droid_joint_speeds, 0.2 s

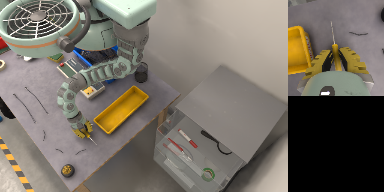R joints 81 5 30 20 83 -33 -83, 229 -324 122, 42 0 -91, -1 -100 -1, 14. Torso joints 594. Camera 757 -440 1087, -41 40 -82, 71 71 0

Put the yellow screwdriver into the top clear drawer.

[0.08, 0.03, 0.03, 0.04, 0.09, -0.05, 0.12, 0.87, 0.000]
